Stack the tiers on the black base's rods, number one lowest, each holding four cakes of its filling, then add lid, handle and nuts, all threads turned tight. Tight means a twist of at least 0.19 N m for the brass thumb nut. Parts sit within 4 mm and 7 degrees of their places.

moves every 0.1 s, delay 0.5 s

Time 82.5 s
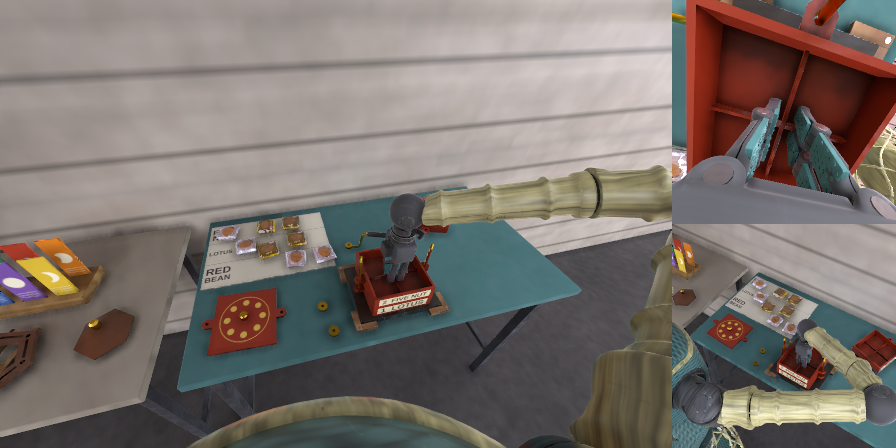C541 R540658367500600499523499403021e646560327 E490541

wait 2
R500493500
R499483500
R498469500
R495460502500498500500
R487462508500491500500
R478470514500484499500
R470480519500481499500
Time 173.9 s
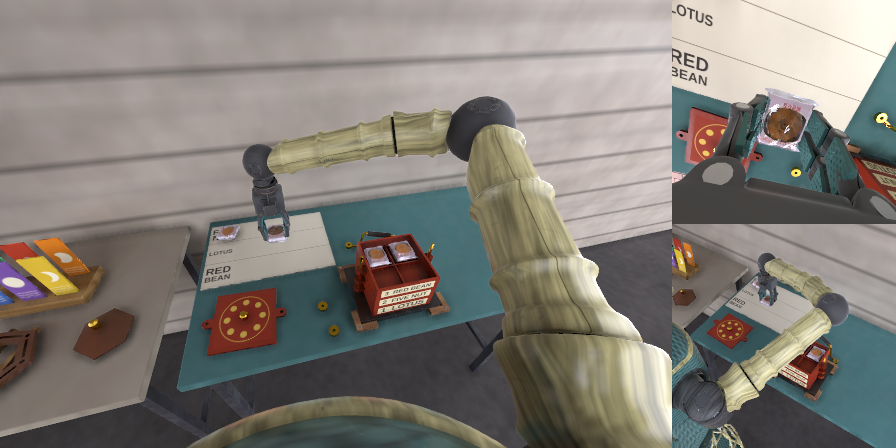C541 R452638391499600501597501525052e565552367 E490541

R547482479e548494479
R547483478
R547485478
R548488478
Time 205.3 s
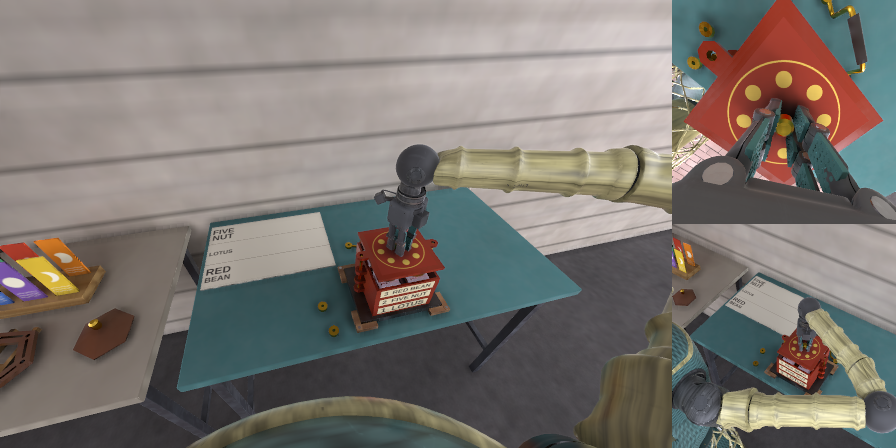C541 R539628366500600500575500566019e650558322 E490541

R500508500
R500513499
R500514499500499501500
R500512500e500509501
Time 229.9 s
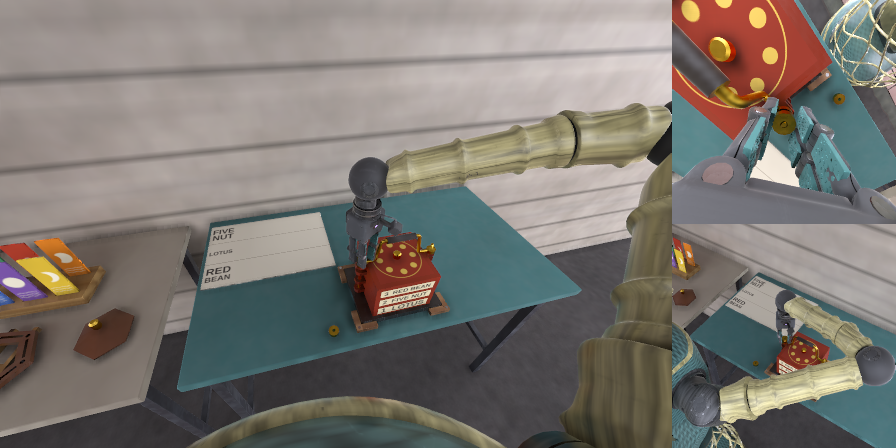C541 R514631360500600500426500432030e628540338 E490541

R500491500500466500500
R500497500500454499500
R500501500500450499500e502510503
R499501500500449500500
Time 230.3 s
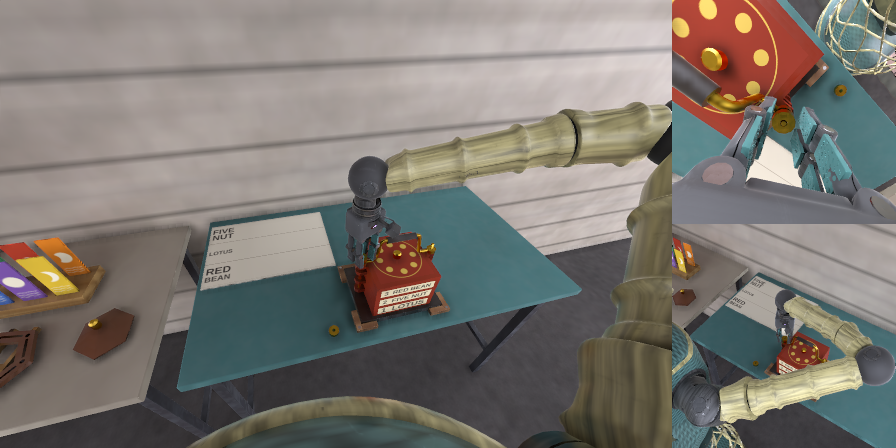C541 R514631360500600500422500437032e628540337 E490541

R500500500500448500500
R500499500500448500500e502508501
R499499500500449499500
R499500500500449499500
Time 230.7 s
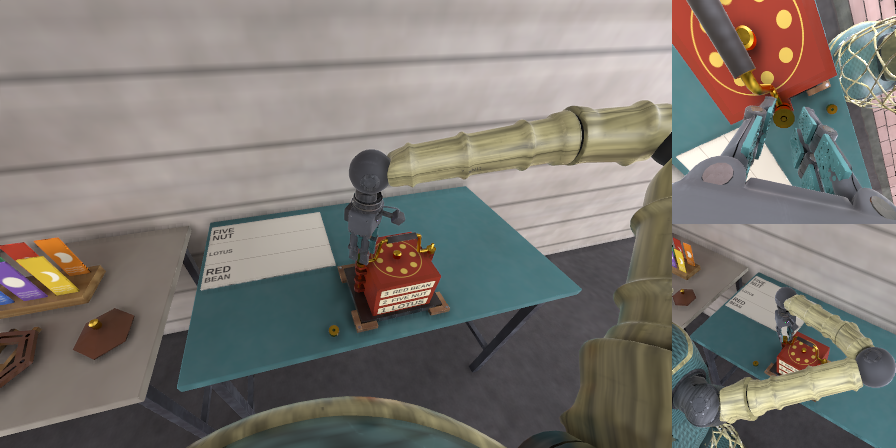C541 R514627360500600500460500408032e629540337 E490541

R499500499500449500500e501510502
R500500499500449500500
R500500500500448499500
R500500500500448499500
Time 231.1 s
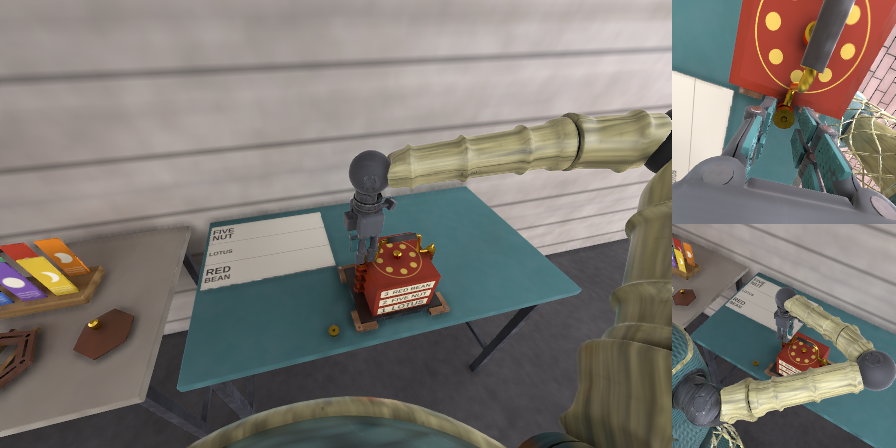C541 R514628360500600500536500407032e630544337 E490541

R499500500500449499500e502510502
R500500500500449500500
R500500500499449500505
R500500500500448499500
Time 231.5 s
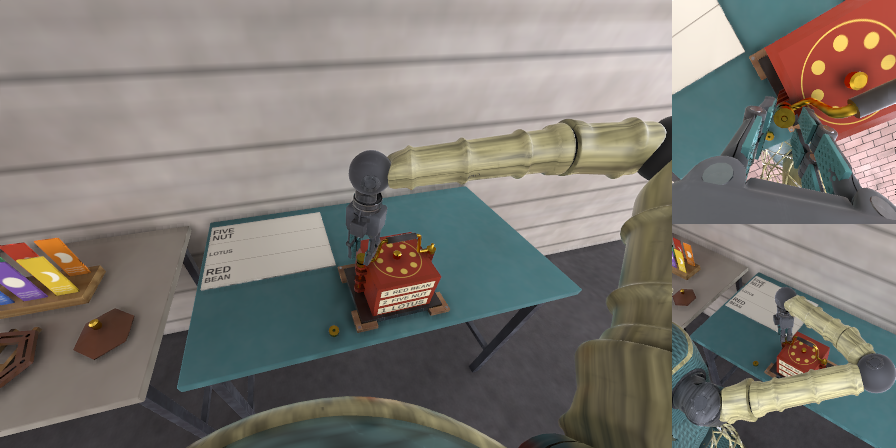C541 R514628360500600500591500459032e631547338 E490541

R499502500500453499500
R499509499500466500500e502510502
R500512500500480500500
R500508500500491500500
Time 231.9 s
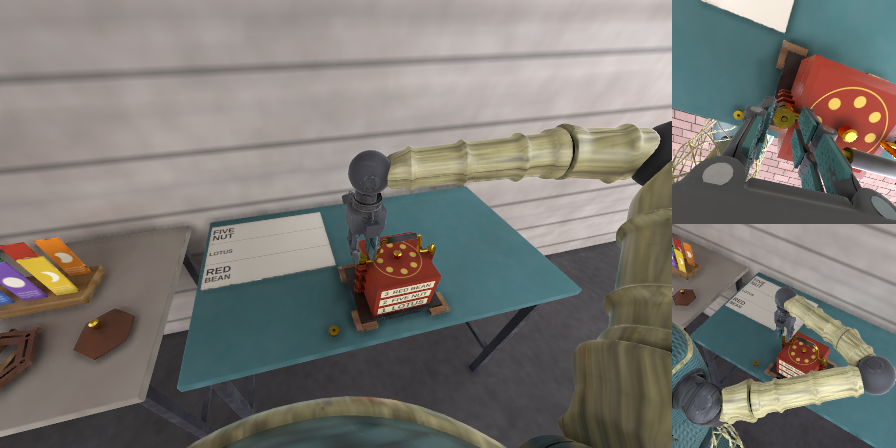C541 R514628360500600500594500535032e631551339 E490541

hold
R499499499
R500499499500501500463
R500500500
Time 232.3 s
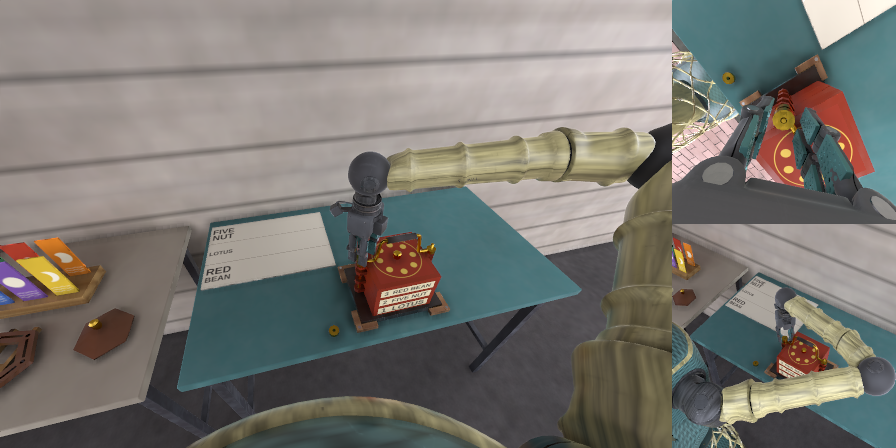C541 R514629360500600500551500586037e632553339 E490541

R500500500500500500500
hold
hold
hold
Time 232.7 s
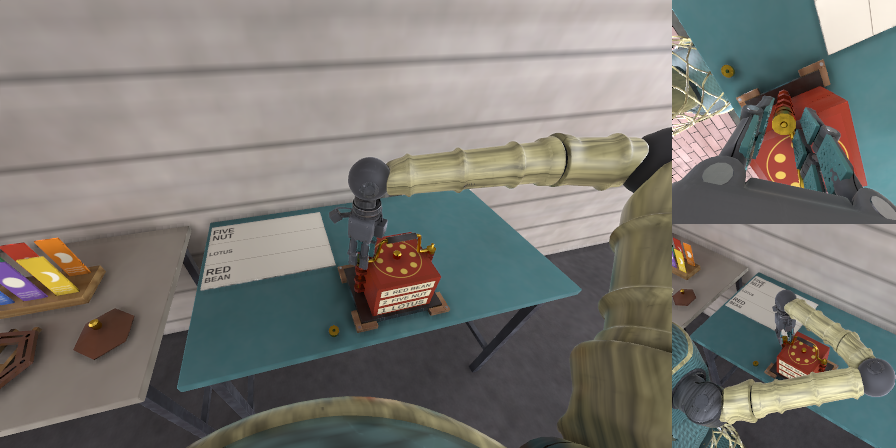C541 R514631360500600500544500590037e632554340 E490541

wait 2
R499500500500521500500
R499500500500542500500
R499500500500549500500e499497500
R499500500500550500500
R500500500501550501500
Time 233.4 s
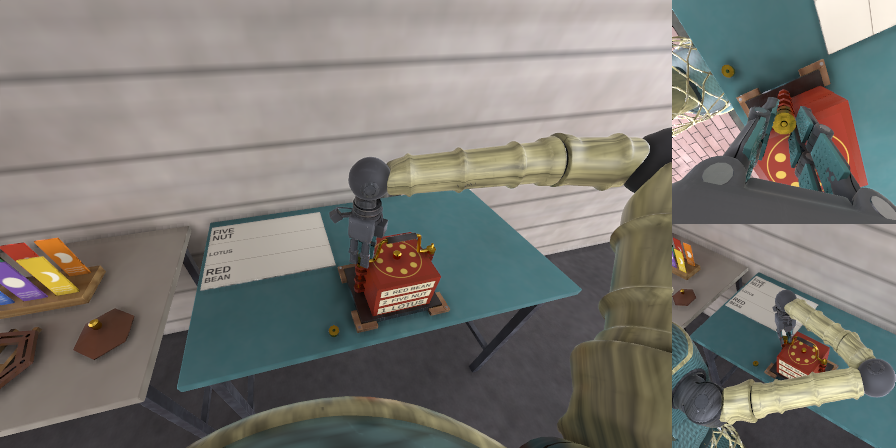C541 R514631360500600500545500589025e632554340 E490541

R500500500501550501500
R500500500500550500500e498496500
R499500500500550500500
R499500500500550501500
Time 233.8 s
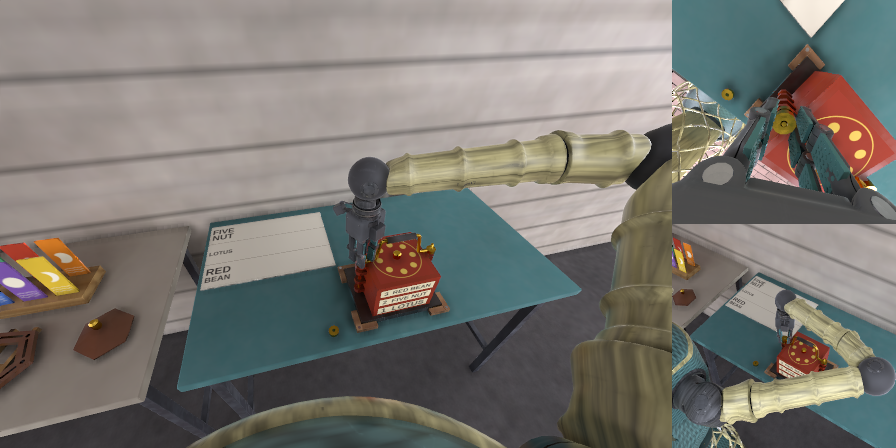C541 R514631360500600500582500557025e631553340 E490541

R500500500500549501500
R500500500500549500500e500497499
R500500500500550500500
R500500500501550501500
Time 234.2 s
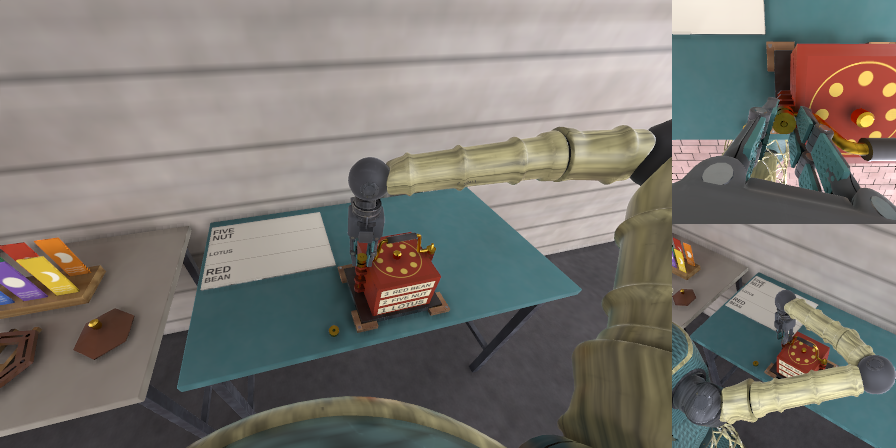C541 R514631360500600500599500485025e631550339 E490541

R500499500501550500500
R500499500500550500500e499495499
R500499500501550500500
R500499500501550500500
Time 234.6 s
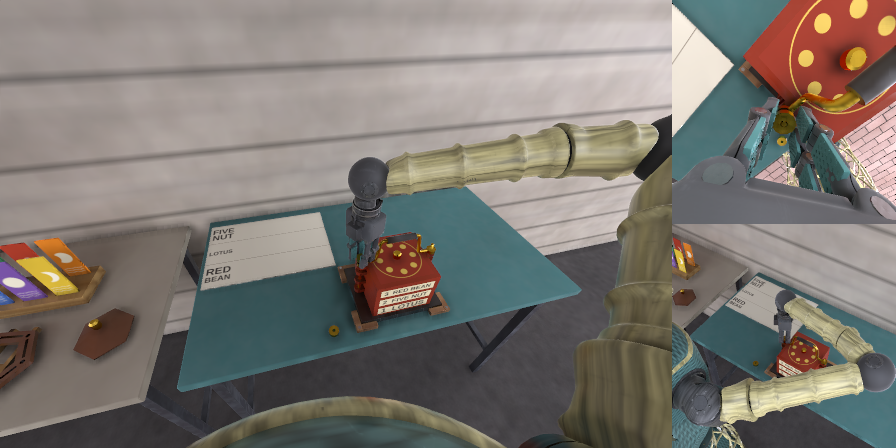C541 R514631360500600500562499421025e630548339 E490541

R500499500500550500500
R500499500500545500510e499495499
R500499500501526500506
R500499499501509500500
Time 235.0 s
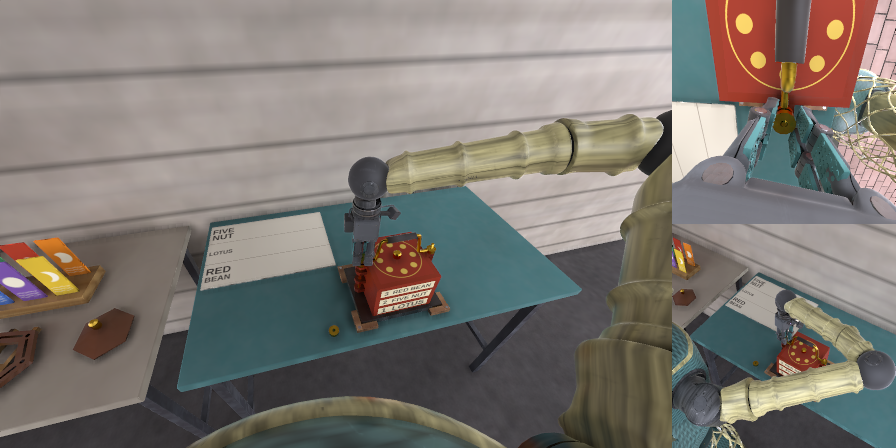C541 R514631360500600499491499400025e629545338 E490541

R499500499
R499499500500498500500
R499492500499490500500
R500487500500480500500
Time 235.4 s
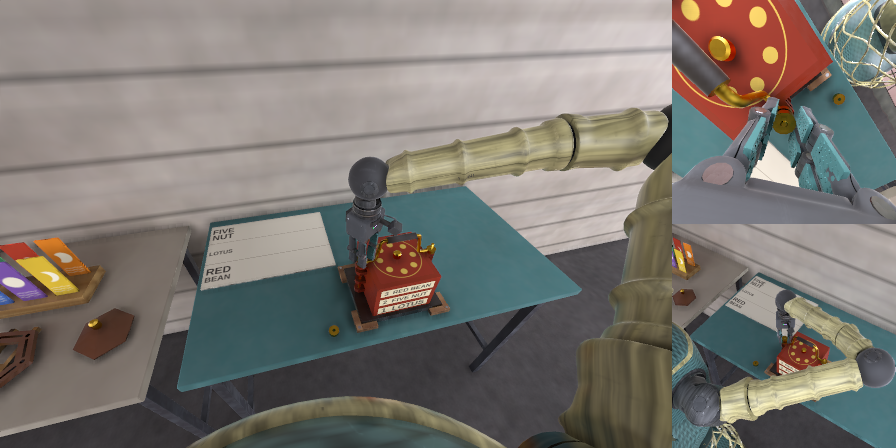C541 R514631360500600500426500432027e629542338 E490541

R500491500500466500500
R500497499500455499500e501508502
R499500500500450499500
R499501500500448500500
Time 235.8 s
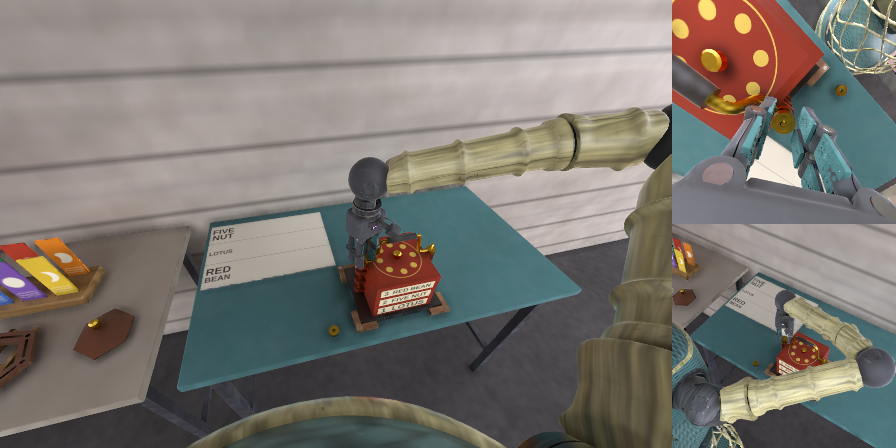C541 R514631360500600500422500438031e629542338 E490541

R500500500500448500500
R500499499500449499500e502509502
R499500500500449499500
R499501500500449500500
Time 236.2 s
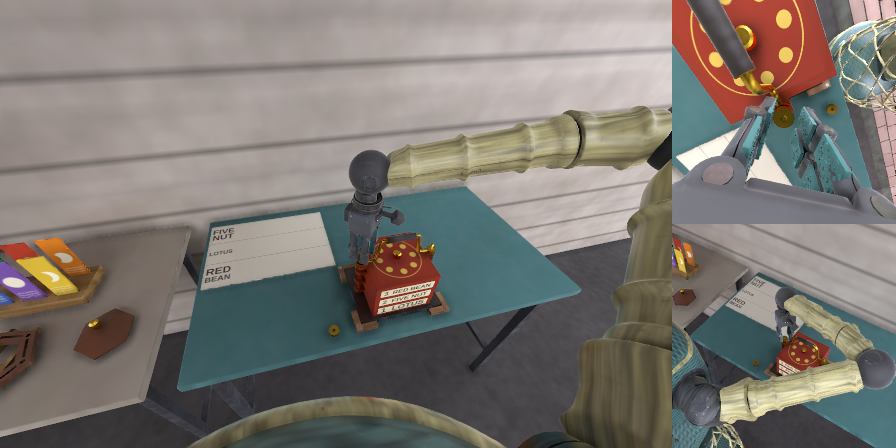C541 R514628360500600500460500409031e630543337 E490541

R500500500500448500500
R500499499500448499500e502508501
R499499500500449499500
R500500501500449499500
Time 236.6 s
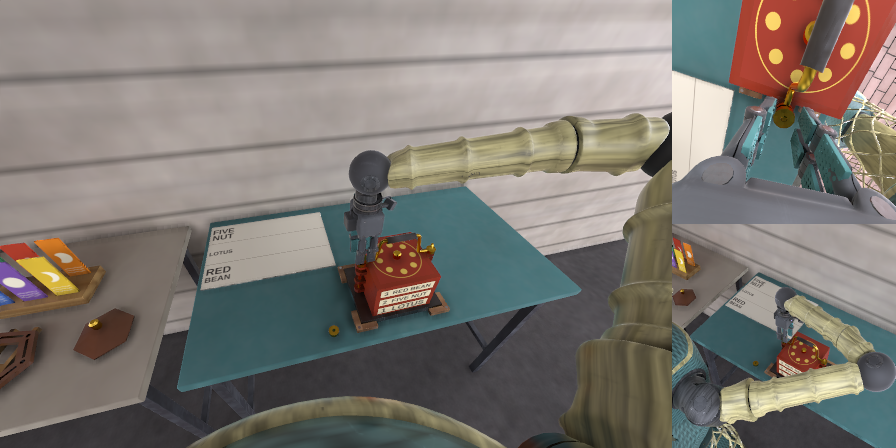C541 R514628360500600500536500407031e630546338 E490541

R500500500500449500500e501507501
R500500499499449500500
R500500500500448499505
R499500500500448499500e500507502
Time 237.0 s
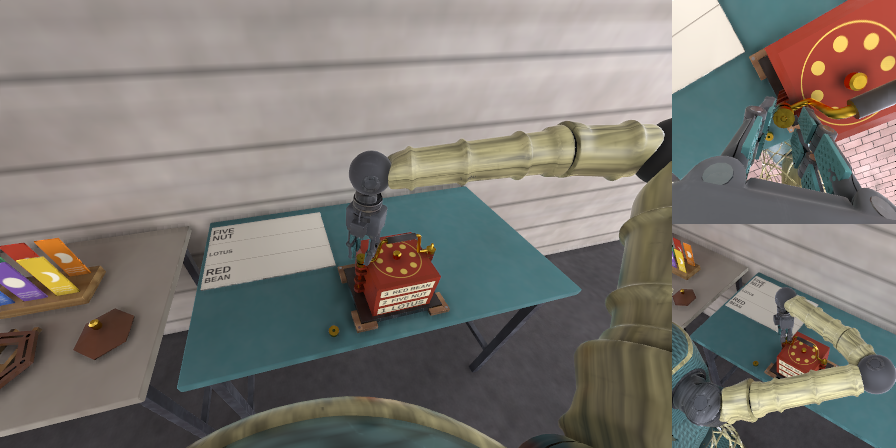C541 R514628360500600500591500460031e631549339 E490541

R499503499500454500500
R500510500500466500500
R500512500500479500500
R499507500500491500500
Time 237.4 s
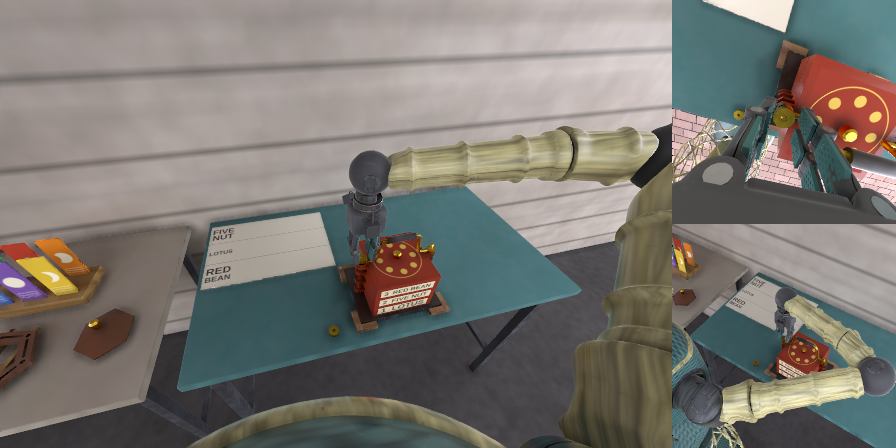C541 R514628360500600500594500535031e632552339 E490541

hold
hold
R500500499500500500464
hold
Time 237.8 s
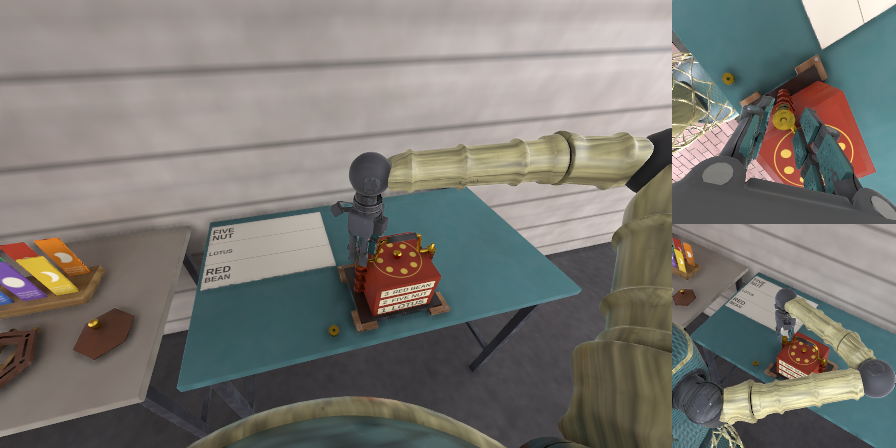C541 R514629360500600500552500586036e632555339 E490541

hold
hold
hold
hold
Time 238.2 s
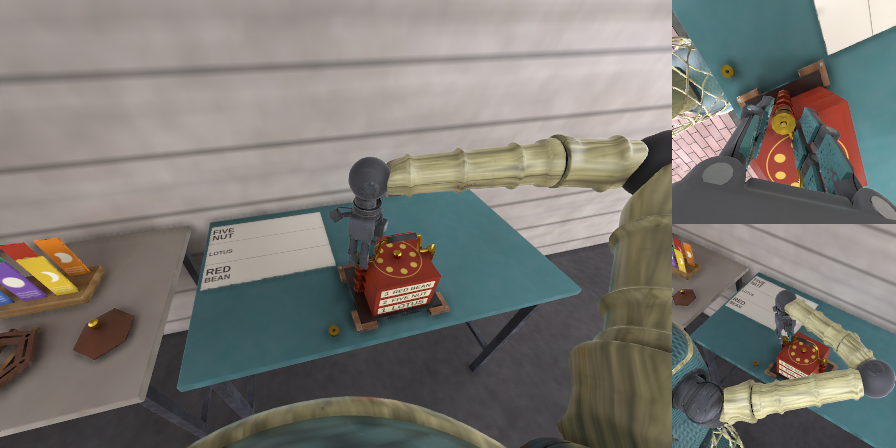C541 R514631360500600500544500590036e632555340 E490541

hold
hold
hold
hold
R499500500500521500500
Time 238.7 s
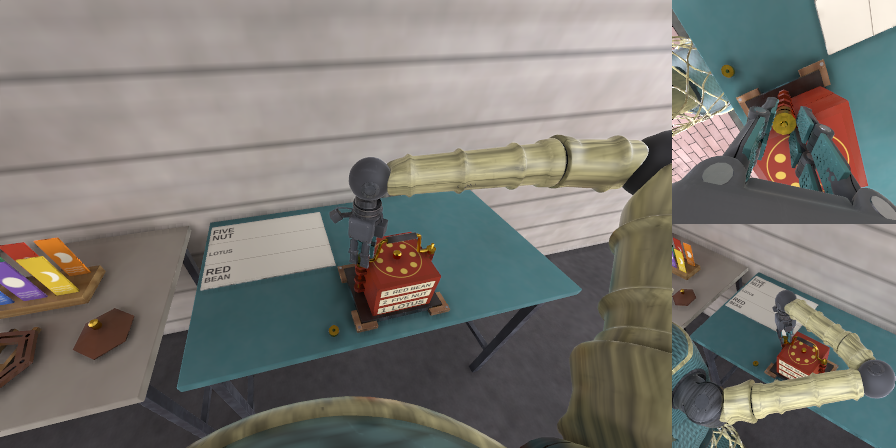C541 R514631360500600500544500590026e632555340 E490541

R499500500500543500500e498498501
R500500500500550500500
R500500500500549500500
R500500500500549500500
R500500500500550500500e500495499
R499500500500550500500
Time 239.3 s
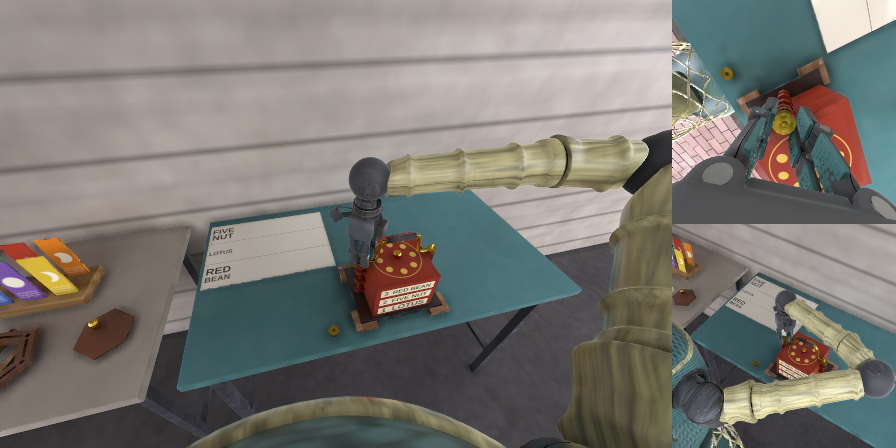C541 R514631360500600500555500583025e632555340 E490541

R499500500500550501500e500497499
R499499500501550501500
R500499500501550500500
R500499500501550500500e500496499
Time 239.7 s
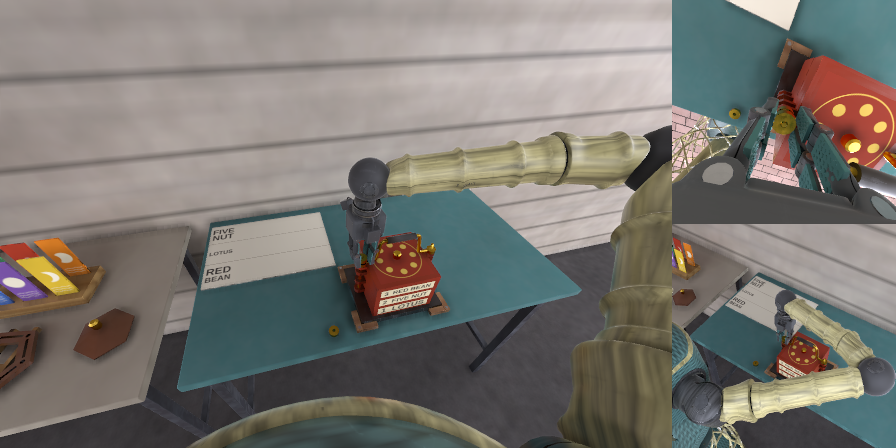C541 R514632360500600500597500523025e631553340 E490541

R499499500501550501500
R499499500500550501500
R499499500501550501500
R499499500501549500500e500495499
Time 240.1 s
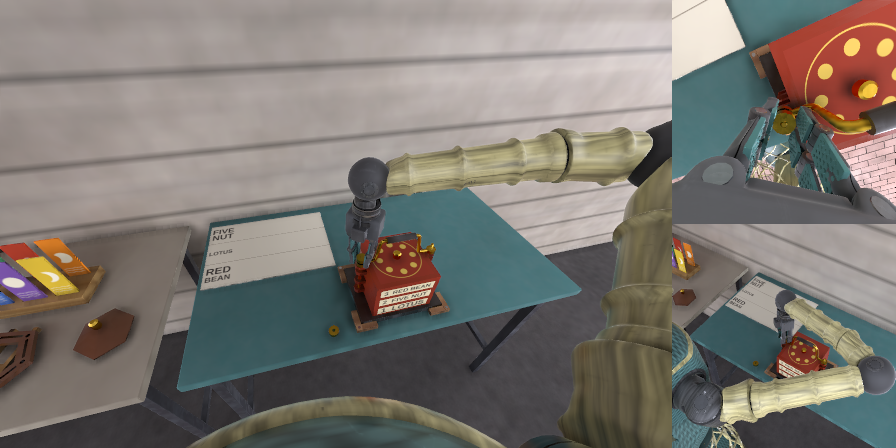C541 R514632360500600500586500450025e630551339 E490541

R500499500500549500500
R500499500500550500500
R499499500501550500500
R499499500501545500510e500496499
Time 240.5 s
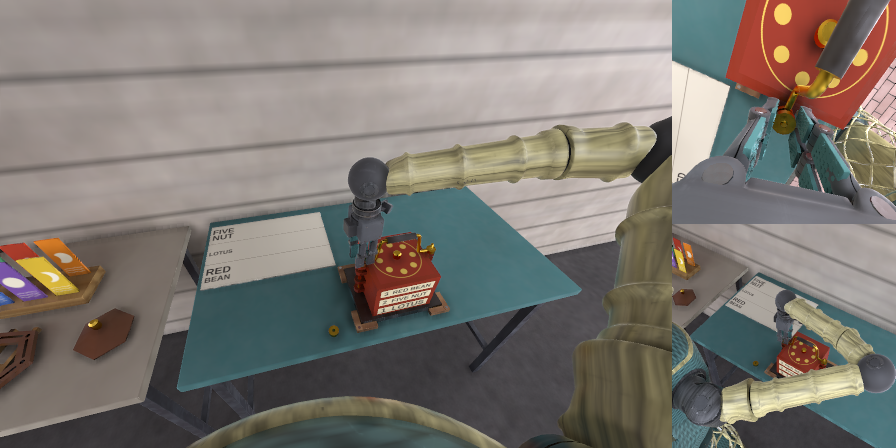C541 R514632360500600499528499404025e630549339 E490541

R499499500500527500506
R500499500500509500500
hold
R500499499500498500500
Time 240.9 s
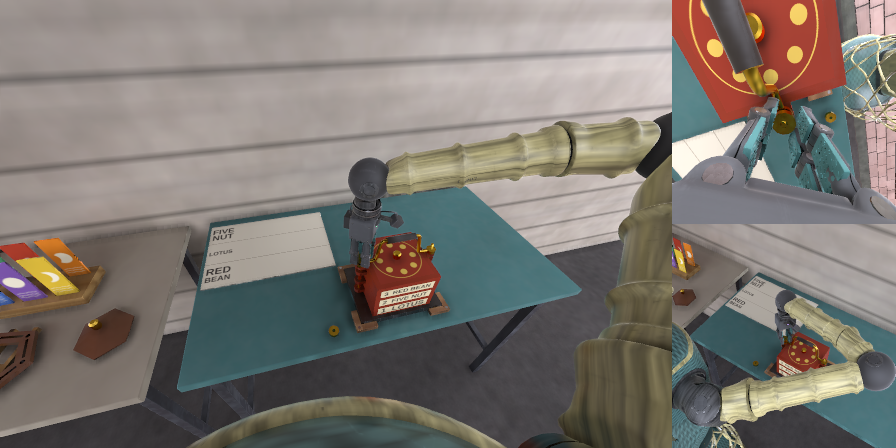C541 R514632360500600500455500411025e629546339 E490541

R500492499500491500500
R499487500500481500500
R499490500500466500500
R500497500500454500500
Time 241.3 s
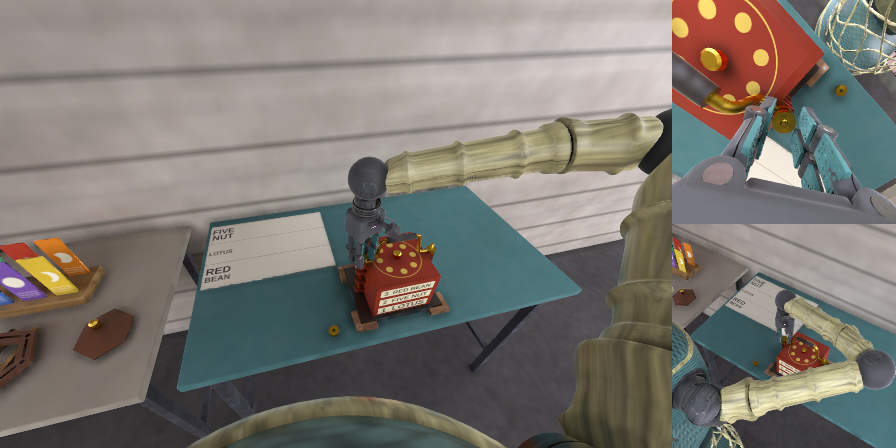C541 R514631360500600500421500438032e629545338 E490541

R500500500500449499500e502509502
R500500500500449499500
R499500499500449500500
R499500499500448500500
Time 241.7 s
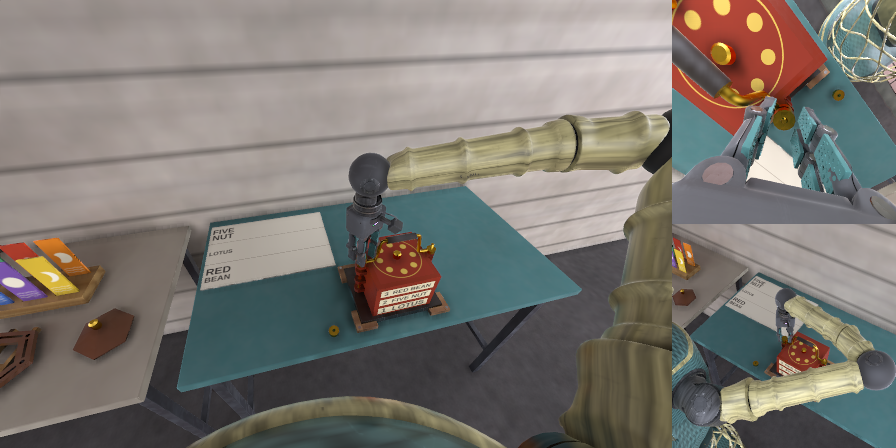C541 R514628360500600500431500427032e630544338 E490541

R499500500500448499500e502507502
R500500500500449499500
R500500500500449499500
R500499500500448500500e501508501
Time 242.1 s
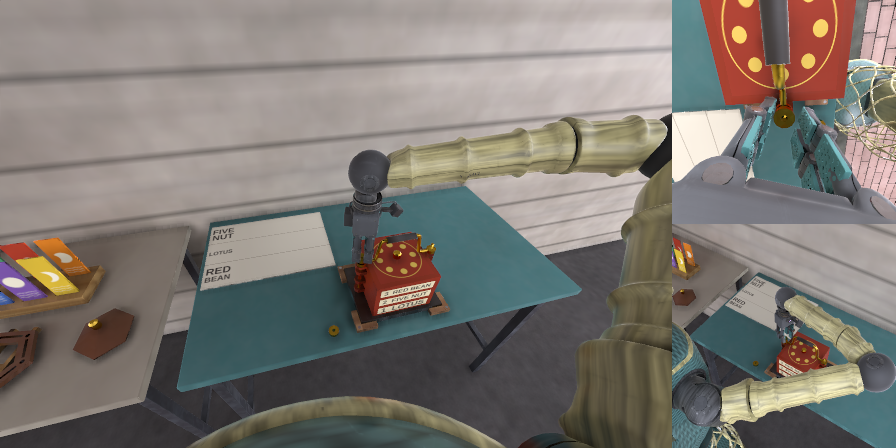C541 R514628360500600500497500400032e630546338 E490541

R499500500500448500500
R500501500500449499500
R500500500500449499500e502507501
R499499499499449500500
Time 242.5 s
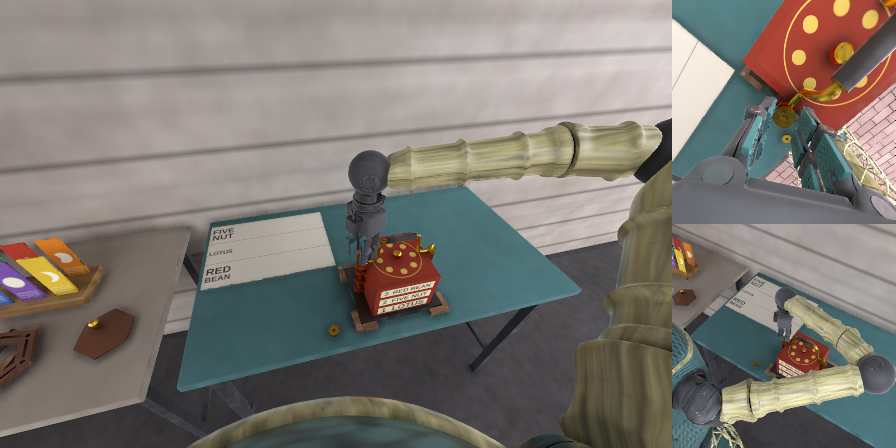C541 R514628360500600500569500427032e631549338 E490541

R500500499499449500505
R500500500500448499500
R499503500501453499500e501507502
R499509500500466500500
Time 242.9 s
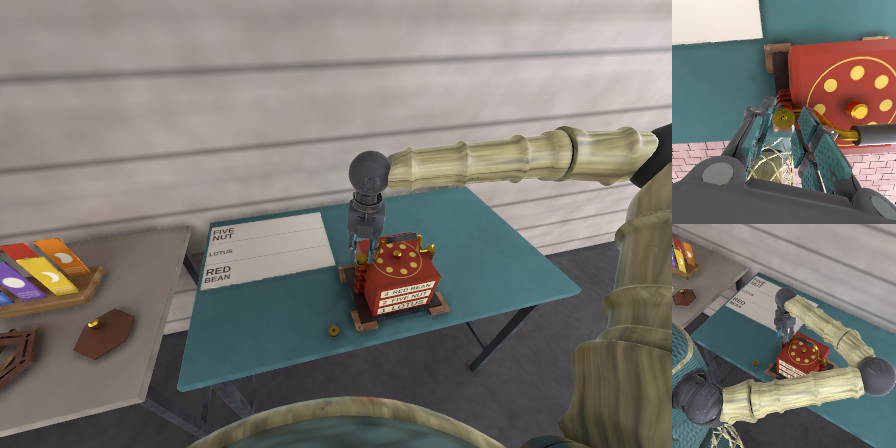C541 R514628360500600500600500497032e631552339 E490541

R500513500500480500500
R500508500500491500500
hold
hold
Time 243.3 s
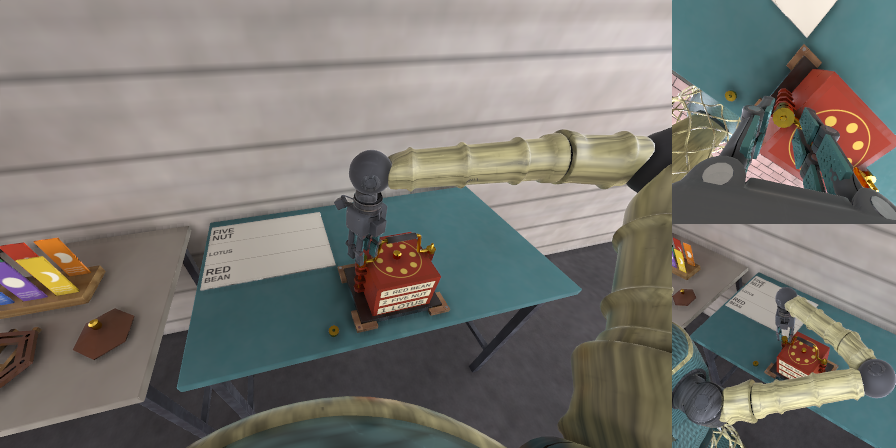C541 R514628360500600500573500568037e632554339 E490541

R499500500500501500464
hold
R500500500500500500500
hold
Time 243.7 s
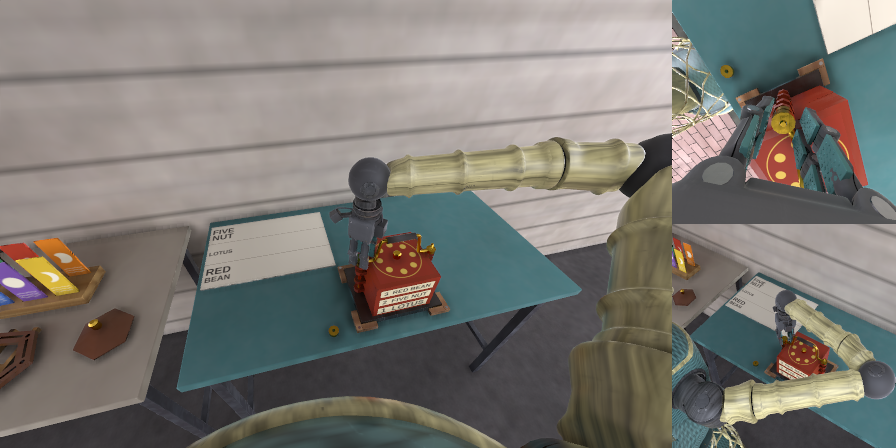C542 R514632360500600500544500590037e632557340 E490541

hold
hold
hold
hold
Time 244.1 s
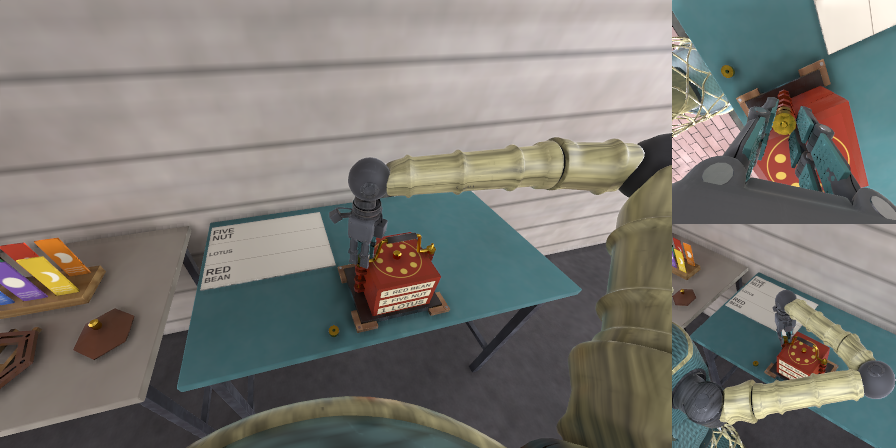C541 R514632360500600500545500589026e632557340 E490541

R500500500500521500500
R500500500500542500500e499498500
R500500500500549500500
R500500500500550500500
R500500500500550500500
R500500500500550500500e501496499
R500500500501550500500
